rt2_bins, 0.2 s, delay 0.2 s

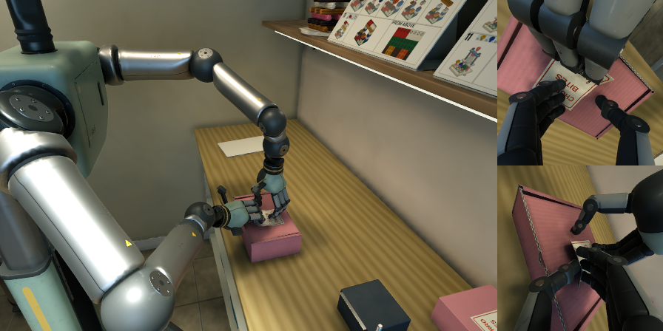R 527 -30 103, 72 49 -49, 64 -22 73, 0, tips 0 -8 144, 23 3 145, 0 6 147, -23 5 145. L 576 11 98, -6 7 -100, -64 77 9, 47, tips 0 33 145, 23 -30 146, 0 -31 146, -23 -31 146. Base. Camera 362 -781 730, 16 85 -50, 98 -19 0

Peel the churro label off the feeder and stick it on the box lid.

0 128 128 128 128 128 128 255 128 128 128 128 128 128 128 129 128 128 128 128 128 128 128 128 128 128 159 128 128 128 128 128 128 128 128 128 128 127 128 128 128 128
